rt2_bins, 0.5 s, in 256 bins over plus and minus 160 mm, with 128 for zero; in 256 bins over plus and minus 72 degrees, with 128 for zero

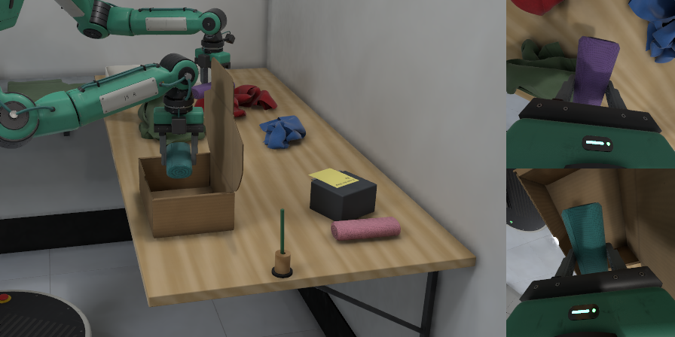R 589 5 906, -1 -1 -100, 93 37 -1, 57. L 478 579 906, -1 0 -100, 88 -48 -1, 57. Base. Camera 1151 -1442 1523, -24 89 -38, 96 27 2

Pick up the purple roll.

0 126 144 129 128 128 139 158 128 128 128 128 128 128 158 128 128 128
